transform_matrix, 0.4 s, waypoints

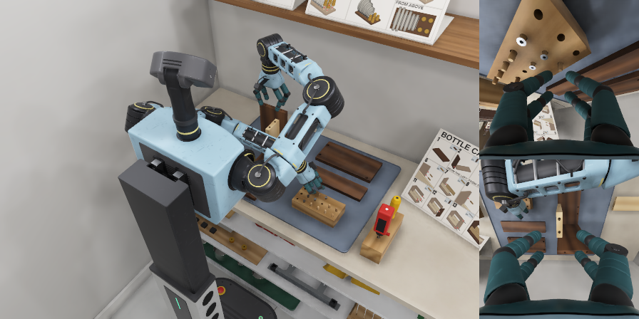R 460 4 393, 0 0 -100, -2 100 0, 50, tips 18 -33 131, 19 33 131, -19 34 131, -19 -33 131. L 446 -201 87, 35 -36 -87, 71 70 0, 18, tips 18 17 131, 19 -17 131, -19 -17 131, -19 17 131. Base. Camera -506 -671 1291, 53 47 -71, 60 -80 -8
right matrix: -1.000 -0.021 -0.003 0.460 -0.021 1.000 0.000 0.004 0.003 0.000 -1.000 0.393; gripper: 0.050; thumb: 0.018 -0.033 0.131; index: 0.019 0.033 0.131; middle: -0.019 0.034 0.131; ring: -0.019 -0.033 0.131
left matrix: -0.608 0.711 0.353 0.446 0.615 0.704 -0.355 -0.201 -0.501 0.001 -0.865 0.087; gripper: 0.018; thumb: 0.018 0.017 0.131; index: 0.019 -0.017 0.131; middle: -0.019 -0.017 0.131; ring: -0.019 0.017 0.131
base: 0.000 0.000 0.000

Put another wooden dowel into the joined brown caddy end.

right matrix: -1.000 -0.021 -0.004 0.460 -0.021 1.000 -0.001 0.004 0.004 -0.001 -1.000 0.394; gripper: 0.051
left matrix: -0.609 0.710 0.353 0.447 0.615 0.704 -0.355 -0.199 -0.501 0.001 -0.865 0.076; thumb: 0.018 0.017 0.132; ring: -0.019 0.017 0.132
